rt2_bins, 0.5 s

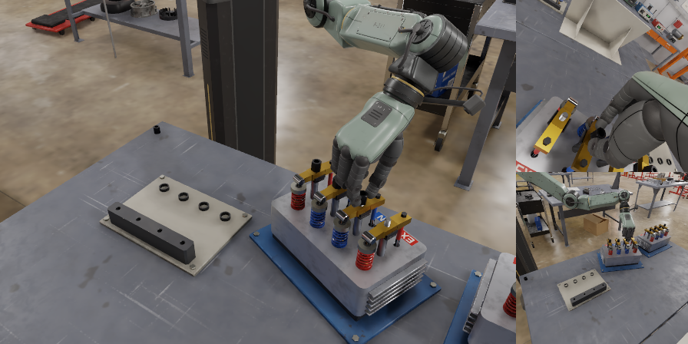R 775 -241 200, -1 -3 -100, 7 -100 3, 6, tips 20 38 148, 22 73 150, 8 54 84, -13 51 74. Base. Camera 1205 -687 703, -69 39 -61, 50 87 -1

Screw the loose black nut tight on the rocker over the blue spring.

0 128 128 128 128 128 128 255 115 136 128 140 120 128 128 128 128 128 128 128 128 128 128
